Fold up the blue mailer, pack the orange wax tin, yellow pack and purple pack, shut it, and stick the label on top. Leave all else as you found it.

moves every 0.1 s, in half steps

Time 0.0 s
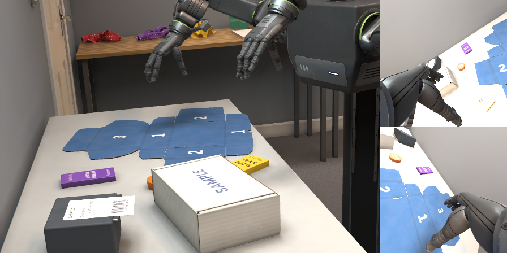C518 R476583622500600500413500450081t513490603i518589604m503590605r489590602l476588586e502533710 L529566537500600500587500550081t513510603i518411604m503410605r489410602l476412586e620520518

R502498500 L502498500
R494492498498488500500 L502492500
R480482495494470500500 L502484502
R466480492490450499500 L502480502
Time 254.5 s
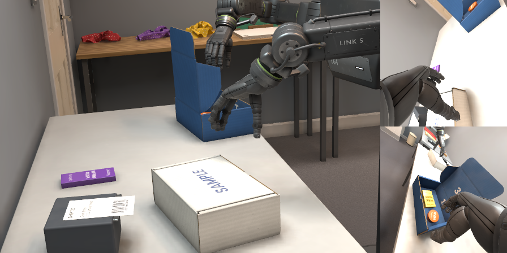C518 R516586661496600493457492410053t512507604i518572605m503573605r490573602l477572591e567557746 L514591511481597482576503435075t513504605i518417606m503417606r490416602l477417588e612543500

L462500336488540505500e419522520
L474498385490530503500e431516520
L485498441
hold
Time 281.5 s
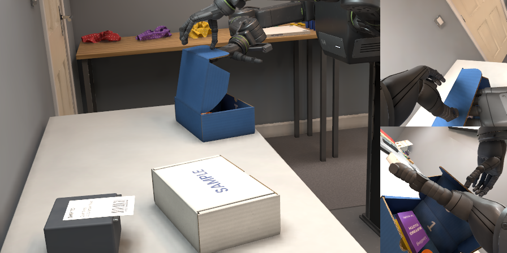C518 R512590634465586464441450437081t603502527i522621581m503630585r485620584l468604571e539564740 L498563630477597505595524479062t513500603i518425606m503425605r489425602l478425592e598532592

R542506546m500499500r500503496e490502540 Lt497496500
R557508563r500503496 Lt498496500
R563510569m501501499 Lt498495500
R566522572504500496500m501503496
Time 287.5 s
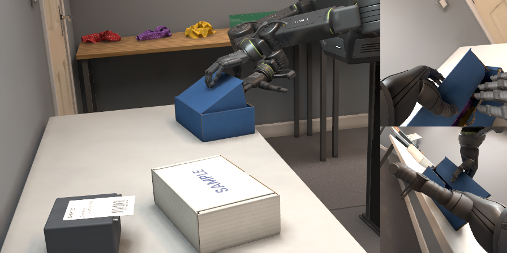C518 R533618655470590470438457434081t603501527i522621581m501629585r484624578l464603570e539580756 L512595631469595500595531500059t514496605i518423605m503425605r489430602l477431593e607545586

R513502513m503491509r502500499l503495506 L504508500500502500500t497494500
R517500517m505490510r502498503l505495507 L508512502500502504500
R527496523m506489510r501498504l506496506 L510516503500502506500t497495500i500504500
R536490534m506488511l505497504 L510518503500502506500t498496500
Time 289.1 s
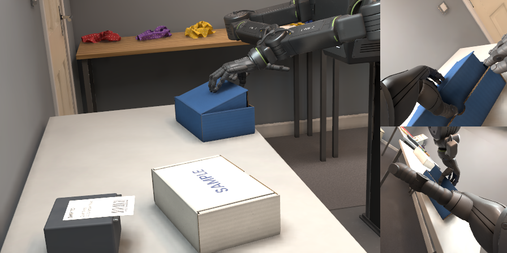C518 R537605670479595476441468426081t603501527i522621582m504629586r486622582l468604571e537570770 L515599632463593501593537499063t513496604i517420605m503421605r489428602l478430593e610549584

R453384522523468481500 L513510511498502494500t500504500i500499500m500499500r500498500l500498499
R453384524523468481500 Lt500506500i500499500m500498500r500498500l500497499
R442402533519468485500 L506512504t500513499i500495500m500493500r500491500l500492497
R427432548512466491500 L504518504500500496500t500516499i501497501r501485500l499488496
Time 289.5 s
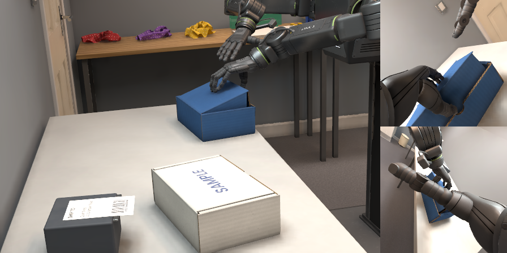C518 R528587674491599486453483413081t603501527i522621581m504629586r486622582l468604571e537550776 L517600633465594500594535499067t513496605i517415605m503416605r489422602l478428592e610549584

R413462562506464494500 L504524504500500496500t500518497i501497500m501494500
R402478569502462496500 L504528502500500494500t500518496i501498500m501498501r500494500
R415486560502468498500 L506532500t500519495m501500501r500501500l499494497
R448492537500480500500 L506528498500500496500t501517495m500502501
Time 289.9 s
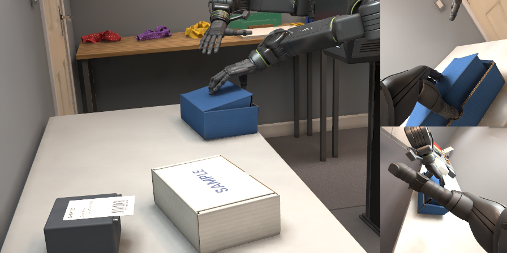C518 R514583684496599486469486406081t603501527i522621581m504629586r486622582l468604571e539549784 L517602634468595501595532499076t512501605i518411604m504412605r490413602l477418589e609549585

L506532500i500501500
Ri500501498 L504532498t502514495i500502500m500503500
L504526500t502511496m500505501
L504524500t504510496i500503501m500506501
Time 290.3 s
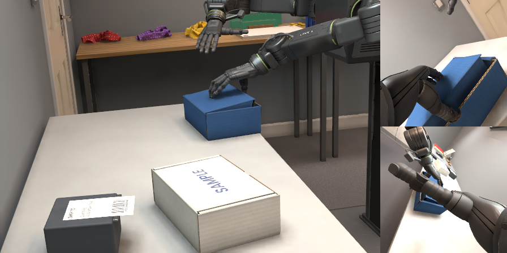C518 R512583686496599486473486405081t603501527i522620582m504629586r486622582l468604571e539550785 L517605634467594500594533499081t512506604i518410603m503409604r490414602l477417589e608550585

Lt501510497i500505502m500508502
Lt503510497i500506502m500509502
Lt501509497i500508503m500511503
Lt503509497i500509503m500512503
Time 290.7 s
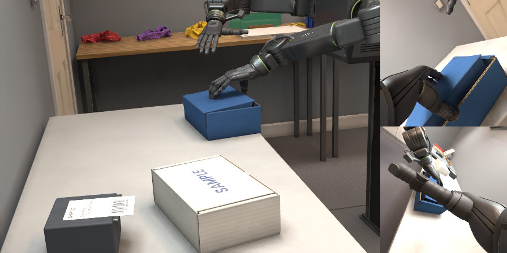C518 R512583686496599486473486405081t603501527i522620582m504629586r486622582l468604571e539550785 L517605634466594500594534499081t513506604i518410604m503409604r490413602l477417588e608551584

L504512500i500510503m500513503
L504504500t502506498i500507502m500510502
L504496500t500496501i500505501m500505501r500503500l500499500
L504486500t500482503i499510503m500508502
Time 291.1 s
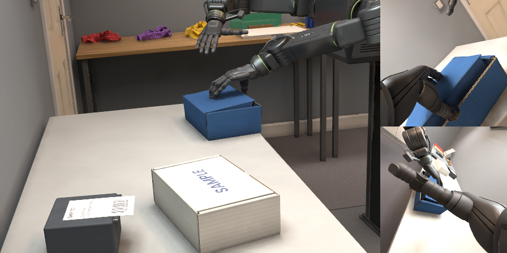C518 R512583686496599486473486405081t603501527i522620582m504629586r486622582l468604571e539550785 L517605634466594500594534499081t513505604i518410604m503409604r490415602l477416588e609551584

L504472498t501469502i499516504m500511502
L509446490t501475502i499514504m500509502
L515420481t500482500i500511503m500507501r500501500l500501500e532472496
L526408459t500494500i500507502m500503500r500501500l500501501e561476489
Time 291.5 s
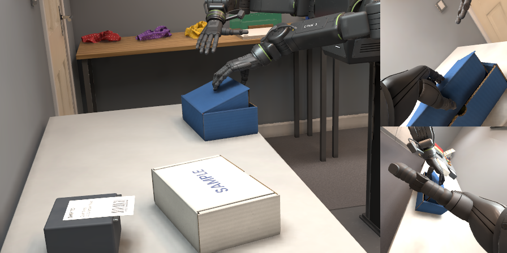C518 R512583686496599486473486405081t603501527i522620582m504629586r486622582l468604571e539550785 L519598632468595501595532499057t514487607i517418607m503417606r490416602l477416588e612549584

L531410446t498505499i500501500m500499499r500502500e571490488
L526436453t497510499i500497499r500502500l500501501
L515464473t499508499i500496499
Lt499519497i500492498m500498500r500496500l500498499
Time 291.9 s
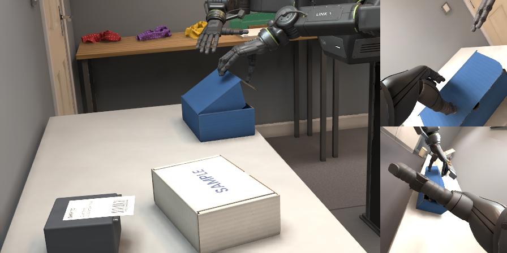C518 R512583686496599486473486405081t603501527i522620582m504629586r486622582l468604571e539550785 L523586625469595501595531499062t512493606i517422607m503417606r490418602l477418589e622548582

Lt500515498m500498500
Lt500511499
hold
hold
